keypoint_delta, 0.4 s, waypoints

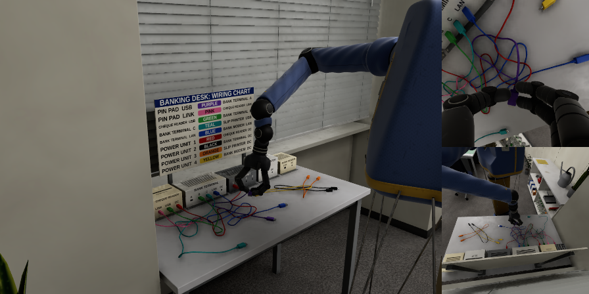R 116 617 1352, -20 98 -4, 98 20 1, 7, tips 0 -19 159, 15 9 161, -15 12 162. Camera 721, -1 29 96, 100 2 0

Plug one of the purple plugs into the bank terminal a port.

R448496492513502538493499517t500515491i500488493m500485492
